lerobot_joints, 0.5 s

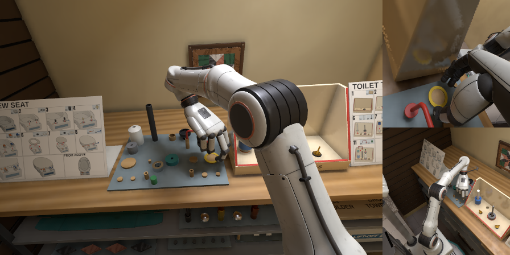R joints -24 34 70 -71 147 101, 553 151 53, -2 -1 -100, -74 -67 2, 62, tips 21 25 177, 34 108 179, 9 108 178, -14 57 94, -30 56 85. Torso joints 357. Base. Camera -14 215 531, 84 1 -54, -2 -100 -5
{"j1.pos": -24.1, "j2.pos": 33.5, "j3.pos": 70.4, "j4.pos": -71.4, "j5.pos": 147.3, "j6.pos": 101.5, "grip.pos": 46, "thumb_x.pos": 20.9, "thumb_y.pos": 24.6, "thumb_z.pos": 176.7, "index_x.pos": 34.1, "index_y.pos": 108.4, "index_z.pos": 178.5, "middle_x.pos": 8.9, "middle_y.pos": 108.3, "middle_z.pos": 178.3, "ring_x.pos": -13.8, "ring_y.pos": 57.2, "ring_z.pos": 93.7, "little_x.pos": -30.0, "little_y.pos": 55.6, "little_z.pos": 84.8, "t1.pos": 356.9, "forward.pos": 0.0, "left.pos": 0.0, "turn_left.pos": 0.0}

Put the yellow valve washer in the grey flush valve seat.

{"j1.pos": -23.9, "j2.pos": 33.2, "j3.pos": 72.5, "j4.pos": -66.5, "j5.pos": 141.5, "j6.pos": 106.3, "grip.pos": 46, "thumb_x.pos": 20.9, "thumb_y.pos": 24.7, "thumb_z.pos": 176.7, "index_x.pos": 34.0, "index_y.pos": 107.6, "index_z.pos": 178.5, "middle_x.pos": 8.9, "middle_y.pos": 107.9, "middle_z.pos": 178.2, "ring_x.pos": -13.8, "ring_y.pos": 57.2, "ring_z.pos": 93.8, "little_x.pos": -30.1, "little_y.pos": 55.8, "little_z.pos": 84.6, "t1.pos": 356.9, "forward.pos": 0.1, "left.pos": 0.1, "turn_left.pos": 0.0}
